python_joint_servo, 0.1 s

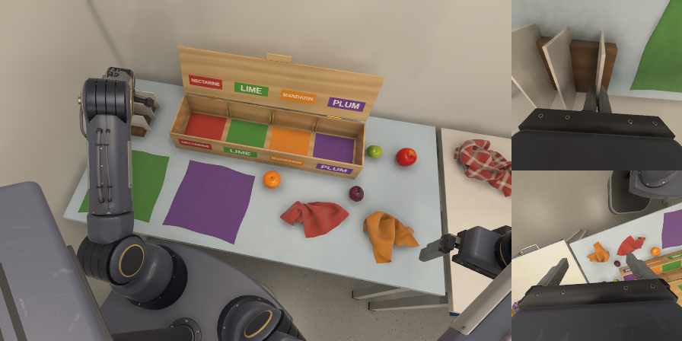R joints 22 -7 6 76 -19 104 -22, 305 -417 472, 0 0 -100, 0 100 0, 110. L joints 11 52 -43 72 -3 44 73, 470 580 76, -9 33 -94, -97 -26 0, 3. Torso joints 567. Base. Camera 92 -141 1003, 39 19 -90, 44 -90 0
right.servo_j([0.392, -0.117, 0.104, 1.320, -0.332, 1.822, -0.390])
right.gripper.move(0.110)
left.servo_j([0.194, 0.908, -0.748, 1.262, -0.052, 0.771, 1.272])
left.gripper.move(0.003)
torso.move(0.567)
base.move(0.000, 0.000, 0.000)

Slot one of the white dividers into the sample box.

left.servo_j([0.179, 0.876, -0.757, 1.260, -0.059, 0.804, 1.265])
left.gripper.move(0.000)
base.move(0.000, 0.000, -0.001)
